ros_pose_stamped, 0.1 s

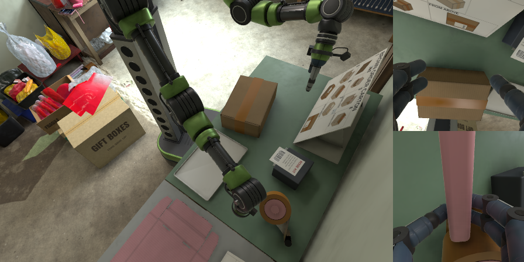R 578 -510 84, 12 53 -84, 37 76 53, 15, tips 0 -17 144, 12 16 145, -12 15 146. L 672 -80 297, -3 -4 -100, -4 -100 4, 76, tips 0 48 146, 12 -47 147, -12 -45 147. Base. Camera 624 -788 1007, -33 44 -84, 91 37 -16
right_pose: {position: {x: 0.5775, y: -0.5102, z: 0.0841}, orientation: {x: 0.198, y: 0.938, z: 0.284, w: 0.002}}
right_gripper: {position: 0.0155}
right_thumb: {thumb_x: 0.0000, thumb_y: -0.0170, thumb_z: 0.1441}
right_index: {index_x: 0.0115, index_y: 0.0161, index_z: 0.1453}
right_middle: {middle_x: -0.0115, middle_y: 0.0149, middle_z: 0.1465}
left_pose: {position: {x: 0.6721, y: -0.0804, z: 0.2975}, orientation: {x: 0.999, y: -0.023, z: -0.016, w: 0.018}}
left_gripper: {position: 0.0764}
left_thumb: {thumb_x: 0.0000, thumb_y: 0.0476, thumb_z: 0.1456}
left_index: {index_x: 0.0115, index_y: -0.0466, index_z: 0.1471}
left_middle: {middle_x: -0.0115, middle_y: -0.0454, middle_z: 0.1469}
base: {forward: 0.0000, left: 0.0000, turn_left: 0.000}

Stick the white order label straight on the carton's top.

right_pose: {position: {x: 0.5774, y: -0.5149, z: 0.0676}, orientation: {x: 0.120, y: 0.974, z: 0.193, w: 0.009}}
right_gripper: {position: 0.0004}
right_thumb: {thumb_x: 0.0000, thumb_y: 0.0128, thumb_z: 0.1282}
right_index: {index_x: 0.0115, index_y: -0.0079, index_z: 0.1343}
right_middle: {middle_x: -0.0115, middle_y: -0.0100, middle_z: 0.1345}
left_pose: {position: {x: 0.6719, y: -0.0806, z: 0.2975}, orientation: {x: 0.999, y: -0.023, z: -0.016, w: 0.018}}
left_thumb: {thumb_x: 0.0000, thumb_y: 0.0477, thumb_z: 0.1458}
left_index: {index_x: 0.0115, index_y: -0.0464, index_z: 0.1471}
left_middle: {middle_x: -0.0115, middle_y: -0.0457, middle_z: 0.1469}
base: {forward: 0.0001, left: -0.0001, turn_left: 0.000}
